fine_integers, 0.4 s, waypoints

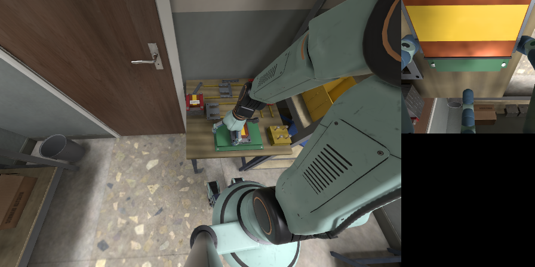R 293 46 916, 1 18 -98, -82 57 9, 112, tips 0 -71 146, 60 35 147, -45 26 148. Base. Camera 33 202 1492, 42 -6 -91, -13 -99 0
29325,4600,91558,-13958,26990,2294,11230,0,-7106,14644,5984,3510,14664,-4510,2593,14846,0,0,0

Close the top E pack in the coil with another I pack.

29305,4609,92911,-14129,27049,2275,13940,0,-8383,14639,7237,4197,14662,-6693,3858,14850,1,-17,0
